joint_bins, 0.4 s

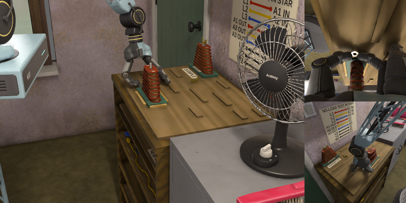R joints -74 58 -29 101 20 35 26, 495 466 30, 10 -24 -97, 97 23 5, 12, tips 0 -20 159, 30 108 170, 0 16 161, -30 105 172. Torso joints 646. Camera 443 -1026 642, 6 90 -42, 100 -7 -1

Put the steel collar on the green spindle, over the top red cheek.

122 105 115 138 122 143 124 0 128 128 128 128 128 128 128 128 128 128 124 130 128
